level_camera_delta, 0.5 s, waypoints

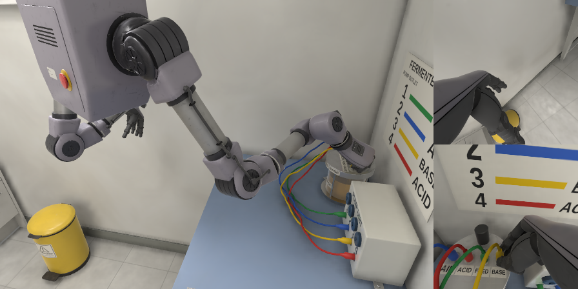R 440 539 776, 21 87 45, 88 3 -48, 7, tips 14 27 125, 21 52 126, 5 47 125, -12 43 55, -28 40 51. L -381 559 1068, -32 88 -35, -21 -42 -88, 96, tips 15 12 123, 26 -105 124, 5 -106 125, -16 -106 122, -40 -102 103. Base. Camera 713, -2 50 86, 100 4 0

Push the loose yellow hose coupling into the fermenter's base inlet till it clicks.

R497506500500500501493t503526491i499487495m500491494r500500500l500500500 L499500500 B500500500
